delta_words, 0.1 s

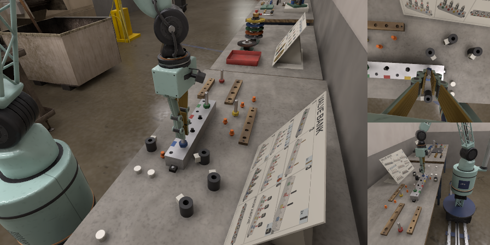R -39 463 590, 1 100 0, -46 0 -89, 14. Base. Camera 582, -4 59 81, 100 7 0

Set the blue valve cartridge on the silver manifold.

R left 1 down 1 near 1 cw 21 close 14 B500500500
